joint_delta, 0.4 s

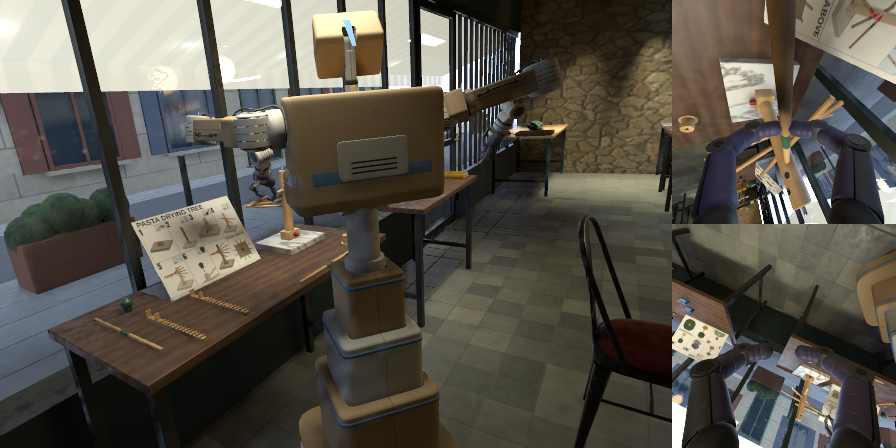R joints 63 125 -70 111 -48 26 -54, 244 -588 336, 53 16 -84, -72 60 -34, 23, tips 0 -20 130, 0 19 130. L joints 94 34 -102 102 -63 -30 23, 521 219 251, 56 -4 -83, 55 76 34, 6, tips 0 13 129, 0 -9 131. Torso joints 585. Base. Camera -1088 383 582, 93 -26 -28, -29 -95 -8

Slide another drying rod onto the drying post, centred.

R501502500502500500500499t500499500i500500500 L487378508291537550420494t500487491i500519488 B500500500
